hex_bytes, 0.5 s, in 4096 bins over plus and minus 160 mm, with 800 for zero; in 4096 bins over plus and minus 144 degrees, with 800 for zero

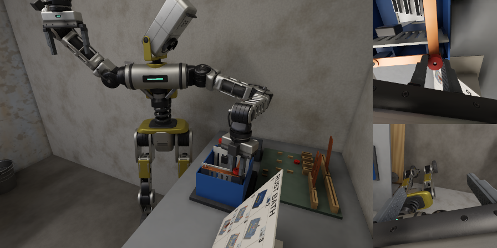R -410 36 758, 0 100 0, -100 0 3, 110. L 168 428 587, -1 100 -1, 73 0 -69, 25. Base. Camera 601, -1 39 92, 100 2 0

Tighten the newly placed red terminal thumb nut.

8008008008008008000007FA80380F80C7FDB8CFF0800800800
